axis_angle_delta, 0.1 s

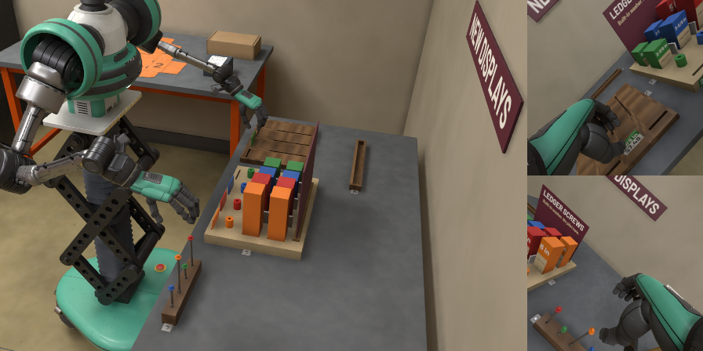R 402 -443 1053, 24 5 -97, 95 20 25, 65, tips 15 6 125, 21 87 126, 4 87 125, -12 87 122, -27 89 109. L 402 347 873, 18 0 -98, -96 23 -18, 25, tips 15 -27 124, 21 -67 125, 4 -67 125, -12 -67 121, -28 -70 109. Base. Camera 764 -1321 1804, -15 81 -56, 97 22 5

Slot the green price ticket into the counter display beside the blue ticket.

right position: 0.0 0.0 0.0; rotation: -0.74 0.44 0.51 0.1; gripper: 6.6; thumb: 0.0 -0.1 0.0; index: 0.0 -0.1 0.0; middle: 0.0 0.0 0.0; ring: 0.0 0.0 0.0; little: 0.0 0.0 0.0
left position: 0.0 0.0 -0.4; rotation: 0.91 -0.28 0.31 0.2; gripper: 2.5; thumb: 0.0 0.0 0.0; index: 0.0 0.0 0.0; middle: 0.0 0.0 0.0; ring: 0.0 0.1 0.0; little: 0.0 0.0 0.0
base: 0.0 0.0 0.0
